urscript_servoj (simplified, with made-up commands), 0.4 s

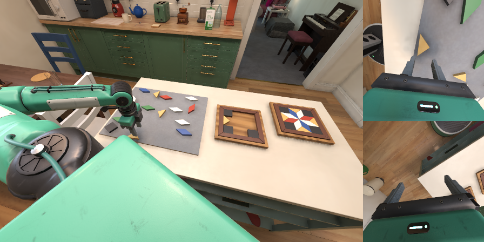R joints -7 119 13 111 119 -84 25, 457 -459 309, 0 0 -100, 0 100 0, 110. L joints 93 107 -109 139 77 -81 -27, 290 451 68, 0 0 -100, 88 48 0, 44. Torso joints 642. Base. Head 38 49. Camera 113 48 580, 52 40 -76, 61 -79 0
right: servoj([-0.1206, 2.0758, 0.2264, 1.9383, 2.0711, -1.4702, 0.4311])
right: rq_move(0)
left: servoj([1.6305, 1.8590, -1.8950, 2.4332, 1.3506, -1.4072, -0.4788])
left: rq_move(153)
set_torso([0.642])
set_base([0.000, 0.000, 0.0000])
set_head([0.6551, 0.8608])

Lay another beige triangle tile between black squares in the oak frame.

right: servoj([-0.1225, 2.0766, 0.2269, 1.9377, 2.0709, -1.4693, 0.4312])
left: servoj([1.5907, 1.9335, -1.9136, 2.4079, 1.3183, -1.3602, -0.5653])
set_base([0.000, 0.000, -0.0004])
set_head([0.6538, 0.8604])
